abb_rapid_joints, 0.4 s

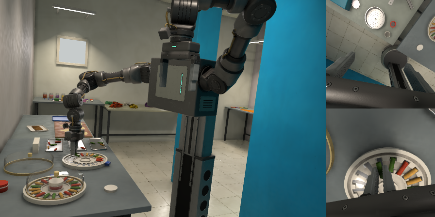R joints 73 53 -104 99 -64 -14 16, 447 -388 46, 0 0 -100, -88 -48 0, 11. L joints 148 39 -139 97 -81 40 132, 488 403 486, 0 0 -100, 0 -100 0, 110. Torso joints 851. Base. Camera 1010 930 509, -67 -74 -13, -75 66 9
T_ROB_R: MoveAbsJ [73.2,53.0,-104.2,99.4,-64.0,-14.1,15.7], vmax, fine, tool0;
T_ROB_R: g_MoveTo 10.6;
T_ROB_L: MoveAbsJ [147.8,39.4,-138.6,96.9,-80.8,40.1,132.0], vmax, fine, tool0;
T_ROB_L: g_MoveTo 110.0;
Set_torso [851.0];
Set_base [0.0,0.0,0.0];

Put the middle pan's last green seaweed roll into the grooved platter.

T_ROB_R: MoveAbsJ [71.5,52.1,-104.6,97.6,-62.4,-15.1,14.1], vmax, fine, tool0;
T_ROB_R: g_MoveTo 10.4;
